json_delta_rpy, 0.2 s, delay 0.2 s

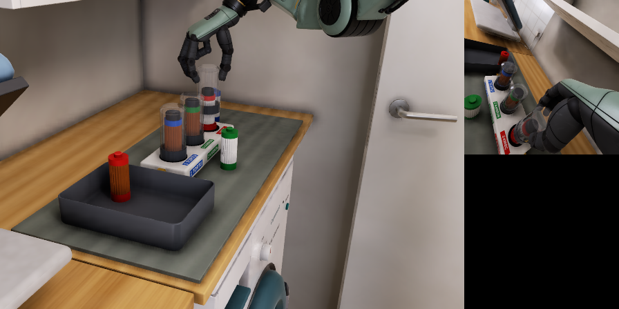R 743 -124 188, -1 0 -100, 54 84 0, 48, tips 19 19 149, 31 86 150, 8 86 150, -13 52 67. Camera -35 692 474, 59 -70 -41, -75 -66 4

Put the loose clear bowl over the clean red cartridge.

{"arm": {"position": {"x": 0.0, "y": -0.4, "z": -11.0}, "grip": 0.28}}
